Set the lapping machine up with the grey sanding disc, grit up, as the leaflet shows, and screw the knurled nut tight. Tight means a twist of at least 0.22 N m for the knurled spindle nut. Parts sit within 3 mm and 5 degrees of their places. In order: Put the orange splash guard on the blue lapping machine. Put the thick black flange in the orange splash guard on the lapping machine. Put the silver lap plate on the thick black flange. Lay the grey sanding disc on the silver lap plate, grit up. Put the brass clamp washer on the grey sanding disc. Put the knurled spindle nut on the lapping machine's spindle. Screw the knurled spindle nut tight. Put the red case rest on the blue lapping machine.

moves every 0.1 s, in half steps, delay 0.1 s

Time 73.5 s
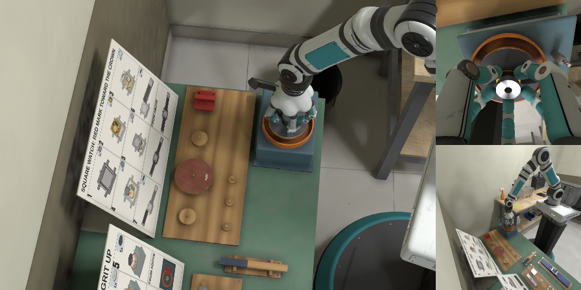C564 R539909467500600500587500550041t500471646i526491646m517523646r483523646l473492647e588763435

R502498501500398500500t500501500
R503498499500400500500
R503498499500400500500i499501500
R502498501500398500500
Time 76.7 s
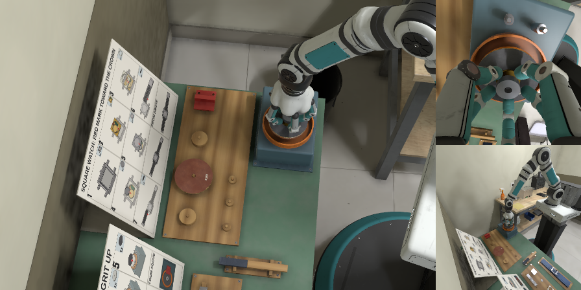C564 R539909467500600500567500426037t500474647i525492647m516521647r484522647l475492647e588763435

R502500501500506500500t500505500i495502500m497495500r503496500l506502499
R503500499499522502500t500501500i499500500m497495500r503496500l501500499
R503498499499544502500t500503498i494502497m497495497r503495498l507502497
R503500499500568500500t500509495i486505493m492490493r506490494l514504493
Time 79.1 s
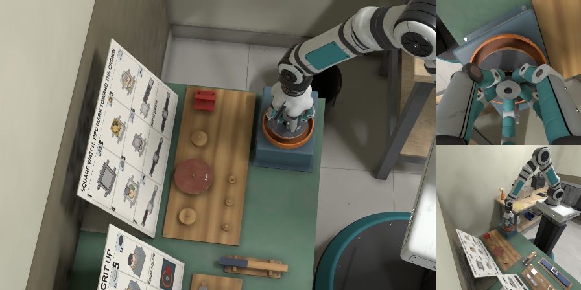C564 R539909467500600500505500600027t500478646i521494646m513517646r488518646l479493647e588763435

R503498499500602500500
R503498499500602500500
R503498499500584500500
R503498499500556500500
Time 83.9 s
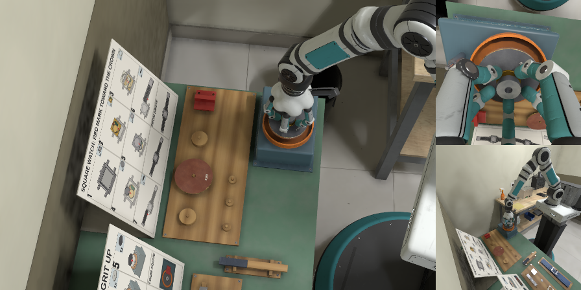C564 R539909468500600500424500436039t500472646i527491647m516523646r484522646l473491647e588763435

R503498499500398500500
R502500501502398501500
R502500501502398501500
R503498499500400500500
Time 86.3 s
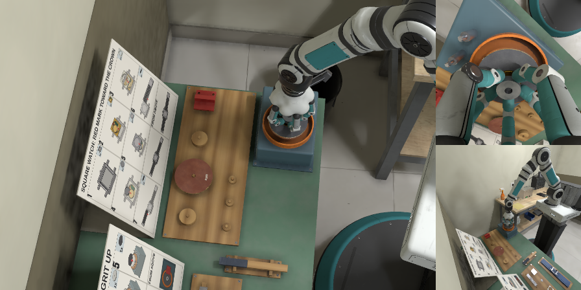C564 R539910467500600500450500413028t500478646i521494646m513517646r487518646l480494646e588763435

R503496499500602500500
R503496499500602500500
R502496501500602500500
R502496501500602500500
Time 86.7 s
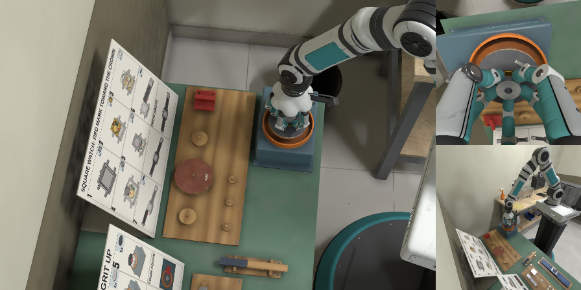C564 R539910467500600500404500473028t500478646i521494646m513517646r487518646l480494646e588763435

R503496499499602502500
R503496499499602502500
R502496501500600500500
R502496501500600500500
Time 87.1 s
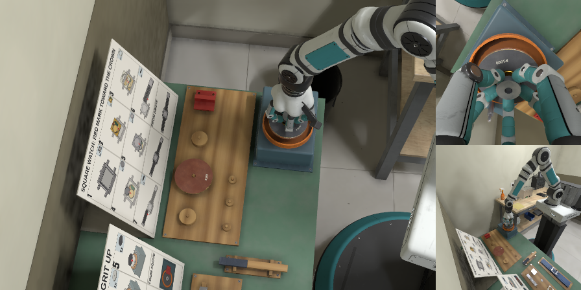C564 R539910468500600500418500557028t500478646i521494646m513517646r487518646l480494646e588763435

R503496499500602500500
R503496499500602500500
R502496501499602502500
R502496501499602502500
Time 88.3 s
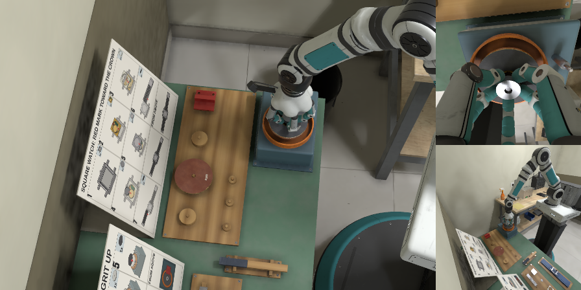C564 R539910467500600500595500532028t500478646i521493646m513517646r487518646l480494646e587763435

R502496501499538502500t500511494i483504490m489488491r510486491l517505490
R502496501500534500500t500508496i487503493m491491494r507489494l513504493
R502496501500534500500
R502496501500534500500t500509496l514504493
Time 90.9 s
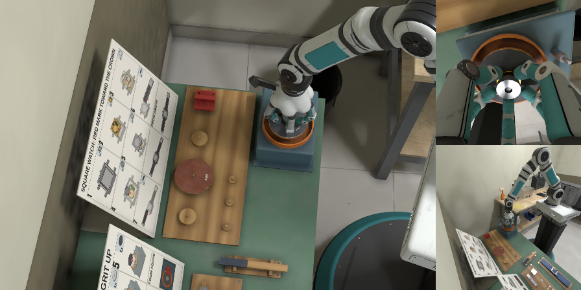C564 R539909467500600500594500534038t500473646i526492646m516522646r484522646l474492647e588763435

R503498499500400500500
R503498499500400500500
R503498499500398500500
R502498501500398500500
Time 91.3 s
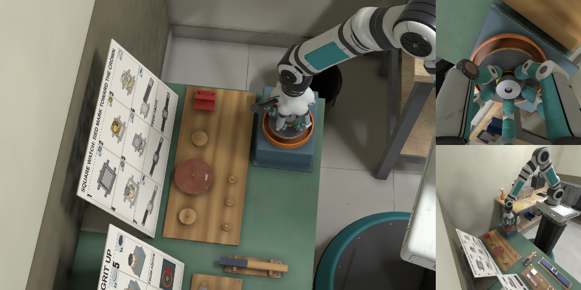C564 R539910467500600500543500591039t500472646i526492646m516523646r484522646l473491647e588763435

R502498501499398502500r499500500
R502498501499400502500
R502498501500400500500
R503500499500398500500
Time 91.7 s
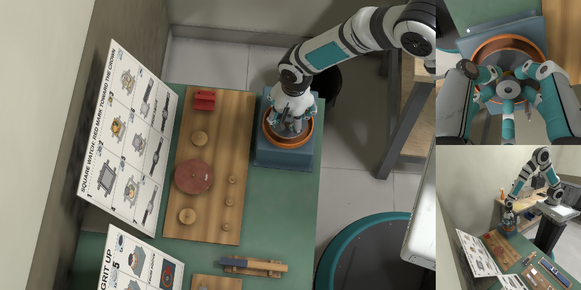C564 R539910467500600500466500594039t500472646i526492646m516523646r484522646l473491647e588763435

R503500499500398500500
R502498501500400500500
R502498501500400500500
R503498499502398501500
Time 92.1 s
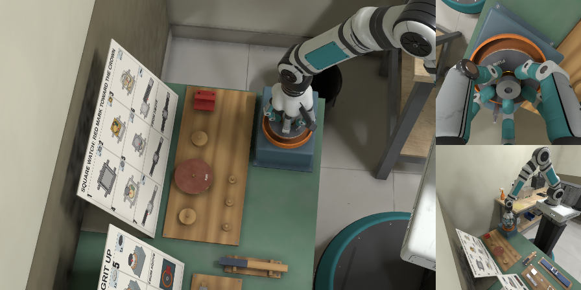C564 R539910467500600500410500543040t500472646i526492646m516523646r483522646l473491647e588763435

R503498499502398501500
R503498499500398500500
R502498501500400500500
R502498501500400500500
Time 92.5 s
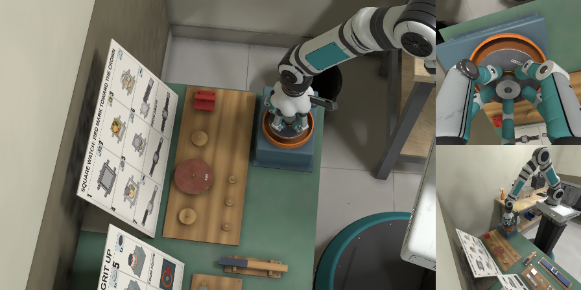C564 R539910467500600500406500467040t500472646i526492646m516523646r483522646l473491647e588763435

R502498501500398500500
R503498499500398500500
R503498499500400500500
R502498501500400500500
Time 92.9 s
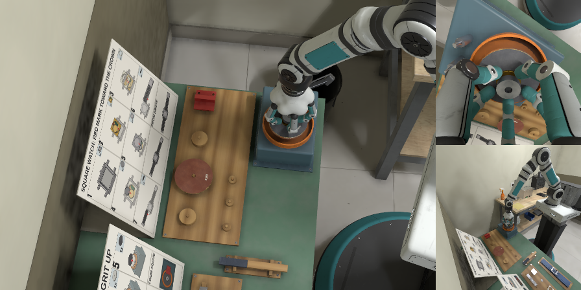C564 R539910467500600500456500410040t500472646i526492646m516523646r483522646l473491647e588763435

R502500501500398500500
R503500499502398501500
R503498499502406501500
R502498501500422500500
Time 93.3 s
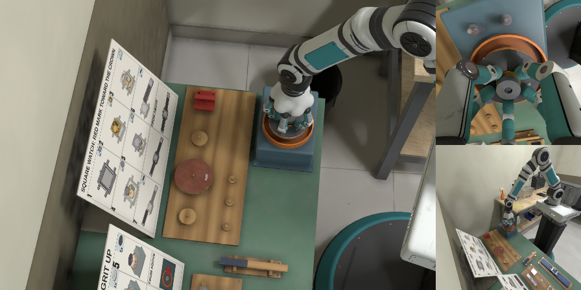C564 R539910467500600500532500405040t500472646i526492646m516523646r483522646l473491647e588763435

R502498501500446500500
R502498501500474500500
hold
hold
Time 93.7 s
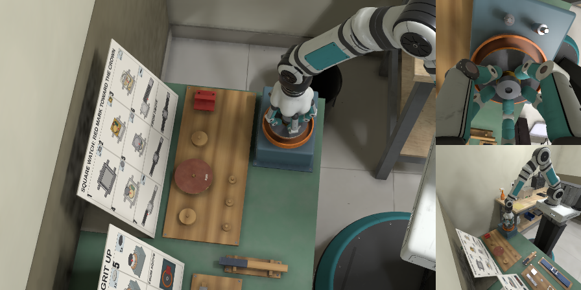C564 R539910468500600500568500427040t500472646i526492646m516523646r483522646l473491647e588763435

R503498499499502502500l501500500
R503498499499504502500t500504500i496501500m498497500r502498500l504501500
R502498501500506500500l505502500
R502500501500510500500t500504500i496501500r502497500l505502500
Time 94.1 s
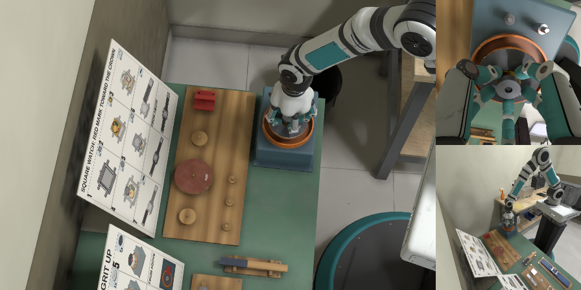C564 R539909467500600500567500426039t500473646i526492646m516522646r483522646l474491647e588763435

R503500499500528500500t500504500i496501500m498497500r502497500l505502500
R503498499500550500500t500504500i496501500m498497500r502497500l505502500
R503498499500574500500t500499500i500501500m497497500r502497500l501500499
R504498500500592500500m500501500r501499500l500499499
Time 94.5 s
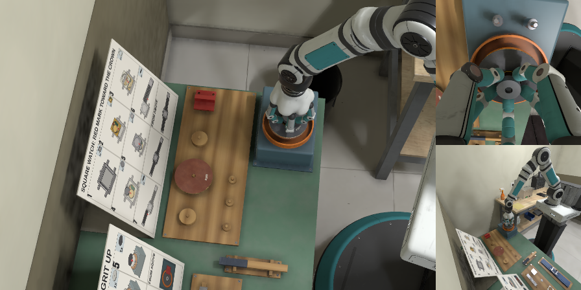C564 R539910467500600500549500413031t500477647i522492647m515519647r486519646l478494647e588763435

R503500499500600500500t500506497i492503496m495495497r504495497l509502496
R502500501500602500500t500512495i485505493m491489493r508489493l517505492
R502498501500602500500t500516493i479507489m488484489r511484490l523506488
R502498501500602500500t500514493
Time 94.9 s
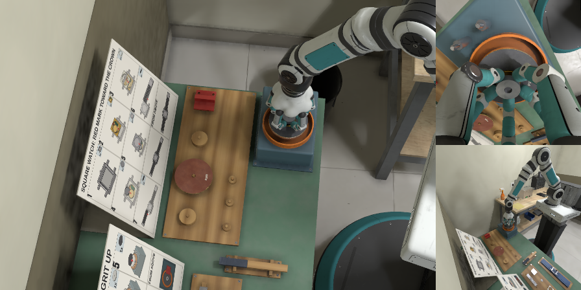C564 R539910467500600500478500403029t500478646i521493646m513518646r487518646l478495647e588763435

R503498499500602500500
R503498499499602502500m489484490
R502498501499600502500i481507489l522504488
R502498501500600500500
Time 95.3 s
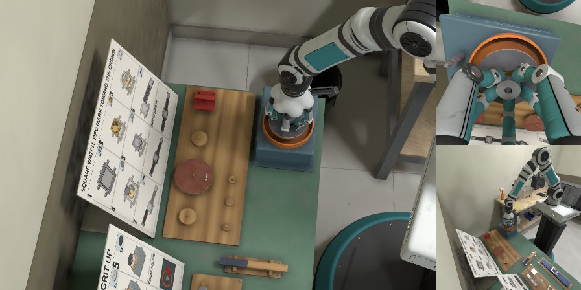C564 R539910467500600500415500447027t500479646i521493646m513518646r488518646l479495647e588763435

R502498501500602500500
R502498501500602500500
R502498501499602502500
R502498501499602502500
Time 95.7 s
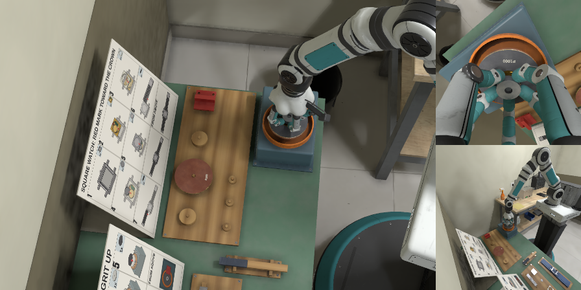C564 R539910467500600500402500521027t500479646i521493646m513518646r488518646l479495647e587763435

R502498501500602500500
R502498501500600500500
R502498501500600500500
R502498501500602500500i481508489r509484491l522503488
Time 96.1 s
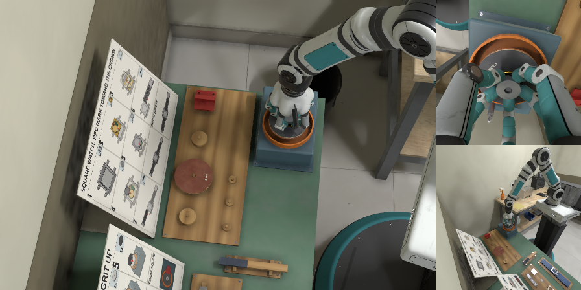C564 R539910467500600500445500584027t500478646i521493646m513518646r488518646l479495647e587763435

R502498501499602502500
R503498499501602503500
R503498499502596501500
R502498501500572500500
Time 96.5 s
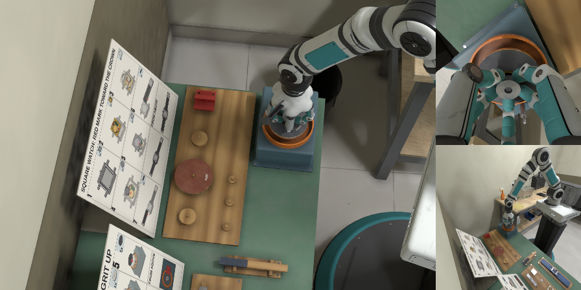C564 R539910467500600500520500598027t500478646i521494646m513518646r488518646l479495647e588763435

R502498501500548500500
R502498501500536500500
R502498501500534500500
R502498501500534500500
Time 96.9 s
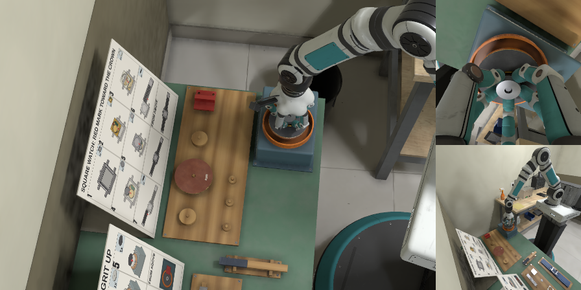C564 R539910467500600500562500578027t500478646i521494646m513518646r488518646l479495647e587764435

R503498499500534500500
R503498499500534500500
R502498501500534500500i481508489m491484490r509485490
R502498501500534500500
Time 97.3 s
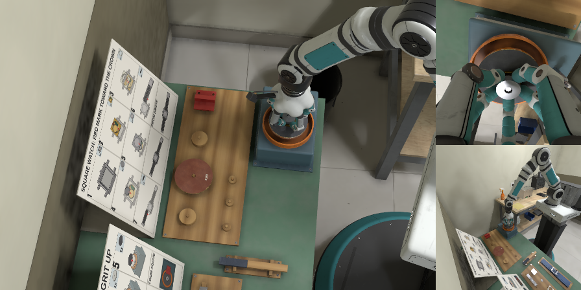C564 R539910467500600500579500562027t500478646i521494646m513518646r488518646l479495647e587764435

R503498499502534501500
R502498501502534501500
R502498501500532500500
R502498501500532500500
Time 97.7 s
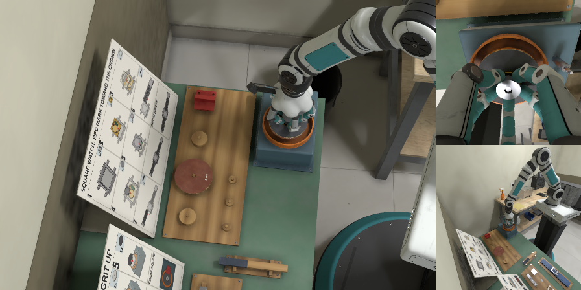C564 R539910467500600500592500539027t500478646i521494646m513518646r488518646l479495647e587763435

R502498501500534500500
R502498501500534500500
R502498501500534500500
R503498499500534500500
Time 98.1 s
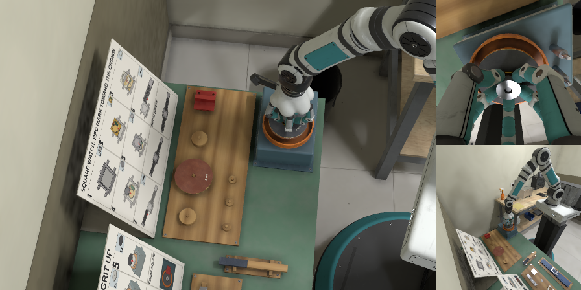C564 R539910467500600500599500511027t500478646i521494646m513518646r488518646l479495647e587764435

R503498499500534500500
R502498501500538500500
R502498501500548500500
R503498499500544500500
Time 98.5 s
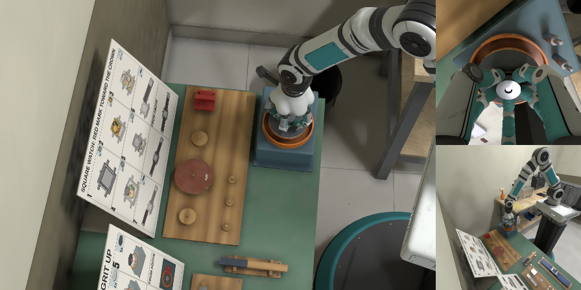C564 R539910467500600500599500486027t500478646i521494646m513518646r488518646l479495647e587764435

R503498499500524500500
hold
hold
R502498501500498500500t500511495i485507492m492487493r507488494l518502491
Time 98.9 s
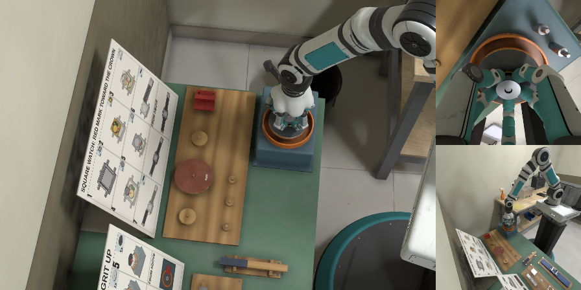C564 R539910467500600500594500466027t500478646i521494646m513518646r488518646l479495647e587763435

R502498501500496500500t500504498i494503497m497495498r503495498l507501497
R502498501500494500500t500499500i500499500m501500500r500501500l499500500
R503498499500490500500i500499500
R503498499500472500500t500499500i501500500m501500500r500500499
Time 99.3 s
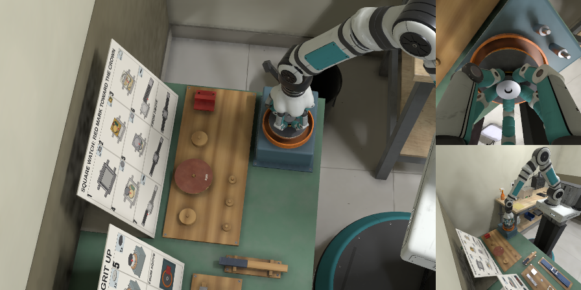C564 R539910467500600500595500469030t500477646i522493647m513519647r487519646l477494647e587763435

R502498501500450500500m501500499r500500499l500500499
R502498501500424500500t500498499i502499499m502502499r499502499l498499499
R503498499500406500500t500496499i503498499m502503499r498503499l496499499
R503498499500400500500m502502500r498503500l496499500
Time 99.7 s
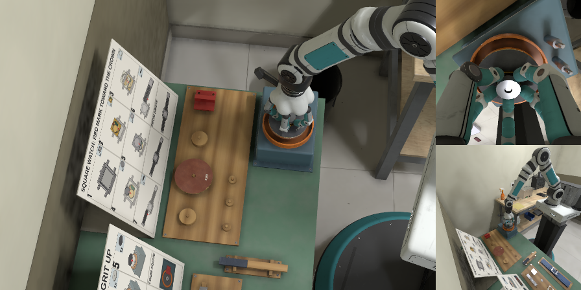C564 R539910467500600500600500506033t500476646i523493647m514520646r486520646l477494647e587763435

R502500501500398500500t500498500r499502500
R502500501499398502500i502500501r499501501l499499501
R502498501499398502500t500500501i501500501m500501501l500499500
R503498499500398500500m500501501l500499500
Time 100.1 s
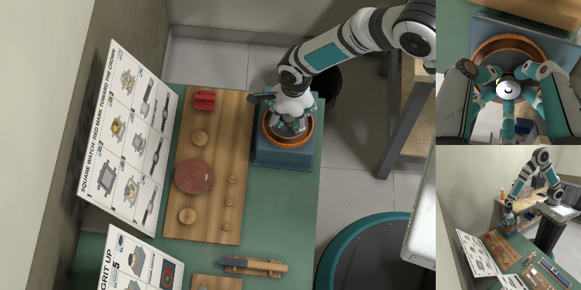C564 R539910467500600500567500574039t500472646i526492646m516522646r484522645l473493647e587764435

R503498499500398500500l500499500
R502498501500398500500
R502498501500398500500
R502498501500398500500
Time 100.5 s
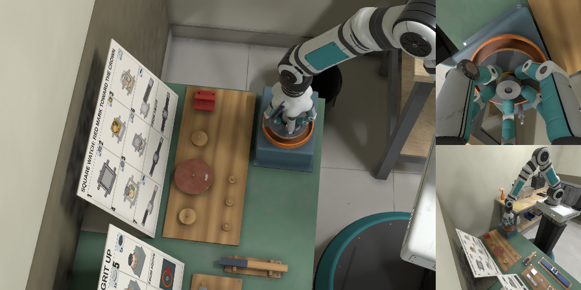C564 R539910467500600500495500600040t500472647i527492647m516523647r484523646l473492647e588763435

R503498499500398500500
R503498499500398500500
R502500501500398500500
R502500501500398500500
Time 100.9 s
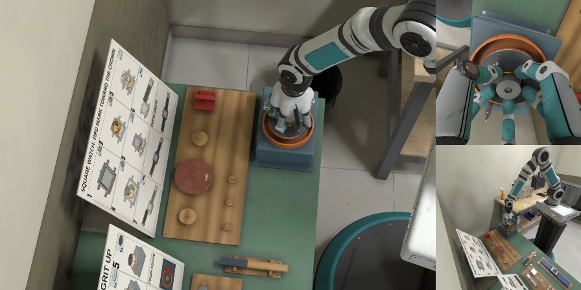C564 R539910467500600500426500567040t500472647i527492647m516523647r484523646l473492647e588763435

R502498501500398500500
R503498499500398500500
R503498499500398500500
R503498499500398500500
